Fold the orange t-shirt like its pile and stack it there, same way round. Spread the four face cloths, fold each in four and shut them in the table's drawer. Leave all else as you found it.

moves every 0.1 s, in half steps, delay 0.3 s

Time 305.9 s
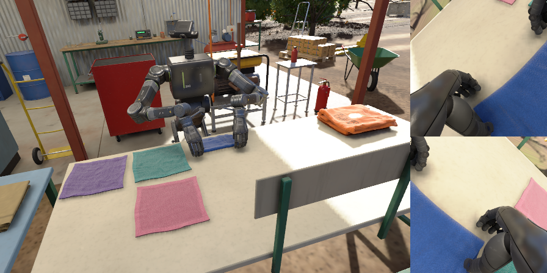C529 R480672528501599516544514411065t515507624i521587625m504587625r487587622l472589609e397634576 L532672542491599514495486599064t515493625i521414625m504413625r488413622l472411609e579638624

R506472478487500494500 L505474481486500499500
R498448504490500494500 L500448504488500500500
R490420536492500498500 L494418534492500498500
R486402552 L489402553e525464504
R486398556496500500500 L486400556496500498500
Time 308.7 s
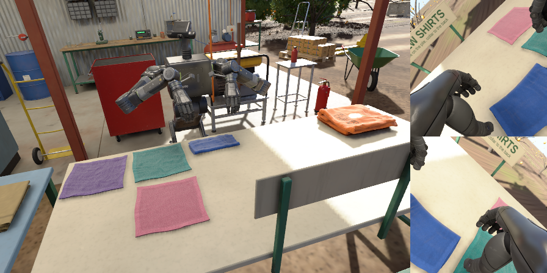C529 R469629541505600500544498410065t515507624i521587625m504587625r487587622l472589609e383617570 L522629555495600498496502600064t515493625i521414625m504413625r488413622l472411609e577622620

B500437499
B500434499
B500436499
B500440499
B500446499
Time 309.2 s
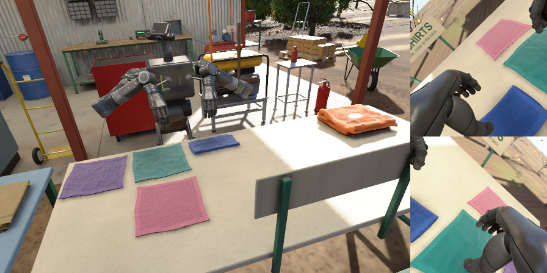C529 R435629532506600500544498410065t515507624i521587625m504587625r487587622l472589609e347617561 L488629546495600498496502600064t515493625i521414625m504413625r488413622l472411609e541622610

B500453500
B501461500
B501471500
B500482499
hold
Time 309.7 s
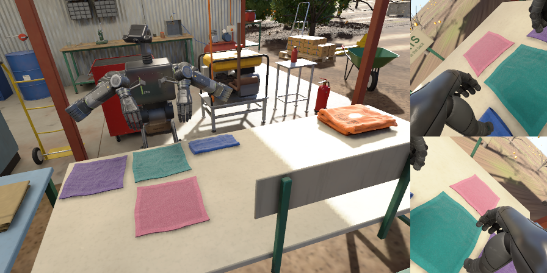C529 R406629525506600500544498410065t515507624i521587625m504587625r487587622l472589609e321617554 L459629538495600498497502600064t515493625i521414625m504413625r488413622l472411609e515622603

hold
hold
hold
hold
hold
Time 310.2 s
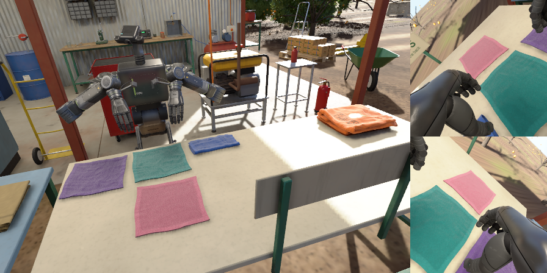C529 R400629524506600500543498410065t515507624i521587625m504587625r487587622l472589609e316617553 L453629537495600498497502600064t515493625i521414625m504413625r488413622l472411609e511622602

hold
hold
R501502502 L501502502
R502526492 L503526494
R503552482499498503500 L503552485499498498500
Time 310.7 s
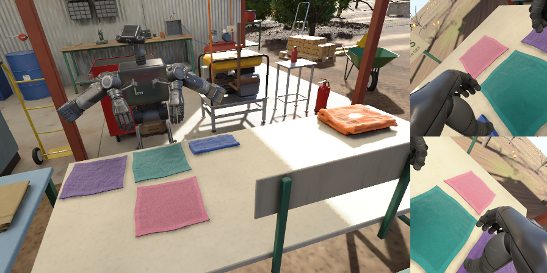C529 R400629523506600500543498410065t515507624i521587625m504587625r487587622l472589609e316617553 L453629537495600498497502600064t515493625i521414625m504413625r488413622l472411609e510622601

R504570475 L504570479501498497500
R506570474499498503500 L503572477501498497500
R507572475498498501500 L506572478499498498500
R507572475497498502500 L504570479499498498500
R505570476 L505570481498498497500
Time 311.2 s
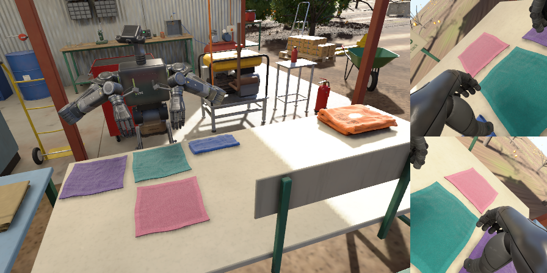C529 R401639520504600500544498410065t515507624i521587625m504587625r487587622l472589609e316623555 L454640533496600499496501600064t515493625i521414625m504413625r488413622l472411609e510628604

R505570476499498503500 L504568479
R504570475499498503500 L504570479499498498500
R505572476499498503500e507522508 L506570478501498497500
R506570474497498502500 L506572478501498497500
R506566478 L505566481499498498500
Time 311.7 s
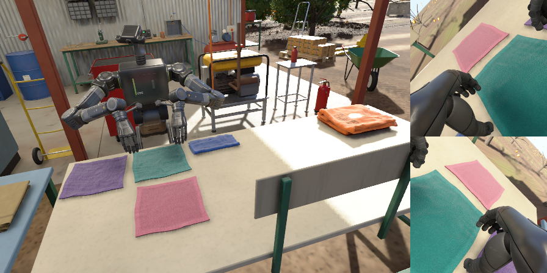C529 R402658513502600500546499411065t515507624i521587625m504587625r487587622l472589609e316631557 L455658528498600498495502600064t515493625i521414625m504413625r488413622l472411609e508636606

R504550486 L503552489499498498500e493516504
R500532496 L500530496
R500518500500500500500 L500516500
R499516503 L499516503
hold
